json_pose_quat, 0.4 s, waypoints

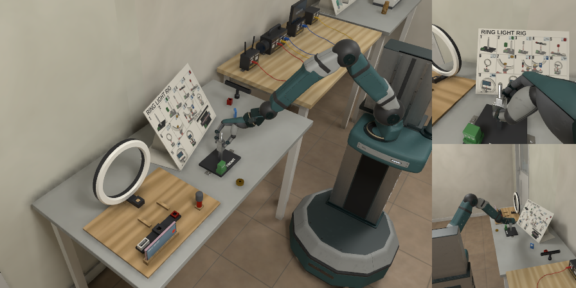R 481 -518 99, 64 -7 -77, -5 -100 6, 20, tips 15 27 124, 21 62 125, 4 62 125. Base. Camera 1512 163 1148, -63 -43 -65, -59 81 3
{"arm": {"position": [0.481, -0.518, 0.099], "rotation": [0.035, 0.940, -0.013, 0.339], "gripper": 0.020, "thumb": [0.015, 0.027, 0.124], "index": [0.021, 0.062, 0.125], "middle": [0.004, 0.062, 0.125]}, "base": [0.000, 0.000, 0.000]}

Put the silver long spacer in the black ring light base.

{"arm": {"position": [0.481, -0.518, 0.048], "rotation": [0.035, 0.940, -0.013, 0.340], "gripper": 0.005, "thumb": [0.016, 0.041, 0.121], "index": [0.020, 0.053, 0.122], "middle": [0.004, 0.057, 0.123]}, "base": [0.000, 0.000, 0.001]}
